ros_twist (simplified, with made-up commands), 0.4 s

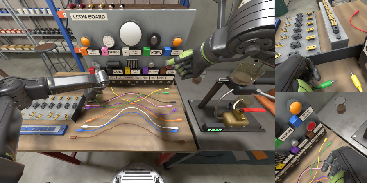R 420 -113 318, 35 74 -57, 50 -66 -56, 11, tips 18 28 106, 17 65 107, 6 44 74, -10 40 66, -21 39 60. L 543 273 24, 38 -3 -93, 20 -97 12, 13, tips 17 -26 106, 18 -65 106, 6 -43 73, -10 -40 65, -21 -39 59. Base. Head 0 47. Camera 103 0 529, 68 0 -73, 0 -100 0

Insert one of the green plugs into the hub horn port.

right_twist: {linear: {x: 0.000, y: -0.001, z: 0.000}, angular: {x: 0.00, y: 0.00, z: 0.00}}
right_gripper: {position: 0.011}
right_thumb: {thumb_x: 0.000, thumb_y: 0.000, thumb_z: 0.000}
right_index: {index_x: 0.000, index_y: 0.000, index_z: 0.000}
right_middle: {middle_x: 0.000, middle_y: 0.000, middle_z: 0.000}
right_ring: {ring_x: 0.000, ring_y: 0.000, ring_z: 0.000}
right_little: {little_x: 0.000, little_y: 0.000, little_z: 0.000}
left_twist: {linear: {x: -0.014, y: -0.003, z: -0.012}, angular: {x: 0.20, y: -0.02, z: -0.04}}
left_gripper: {position: 0.011}
left_thumb: {thumb_x: 0.000, thumb_y: -0.003, thumb_z: 0.000}
left_index: {index_x: 0.001, index_y: 0.001, index_z: 0.002}
left_middle: {middle_x: 0.000, middle_y: 0.000, middle_z: 0.003}
left_ring: {ring_x: 0.000, ring_y: -0.003, ring_z: -0.001}
left_little: {little_x: -0.001, little_y: 0.000, little_z: 0.001}
cmd_vel: {linear: {x: 0.000, y: 0.000}, angular: {z: 0.000}}
head: {pan: 0.00, tilt: 0.00}
